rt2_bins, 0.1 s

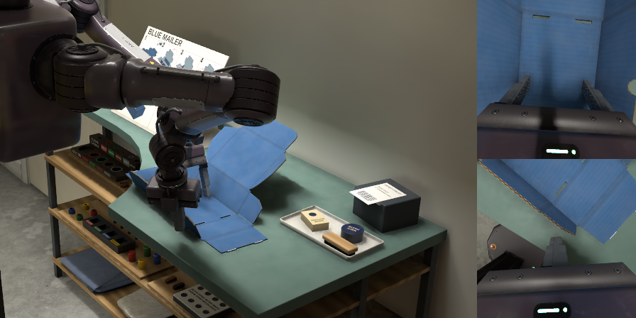R 337 -151 48, 23 11 -97, 59 -80 5, 0. L 480 0 17, -5 -37 -93, -99 13 0, 90. Base. Camera -607 -1423 901, 60 69 -40, 76 -65 3

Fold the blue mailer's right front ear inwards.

0 128 128 128 128 128 128 252 128 128 128 128 128 128 46 128 128 128
